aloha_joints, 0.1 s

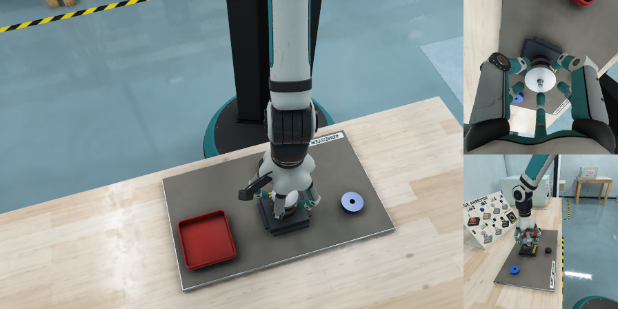R joints -8 46 96 0 38 -163, 616 80 98, 0 0 -100, -99 15 0, 67, tips 0 -41 147, 39 -12 147, 24 34 147, -24 33 147, -39 -13 147. Torso joints 762. Camera 982 79 833, -52 -14 -84, -14 99 -8
[-0.141, 0.802, 1.682, 0.004, 0.655, -2.851, 0.42, 0.000, -0.041, 0.147, 0.039, -0.012, 0.147, 0.024, 0.034, 0.147, -0.024, 0.033, 0.147, -0.039, -0.013, 0.147, 0.762]

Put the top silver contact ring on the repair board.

[-0.143, 0.801, 1.684, 0.002, 0.655, -2.841, 0.36, 0.000, -0.036, 0.147, 0.034, -0.011, 0.147, 0.022, 0.029, 0.147, -0.022, 0.029, 0.147, -0.035, -0.011, 0.147, 0.762]
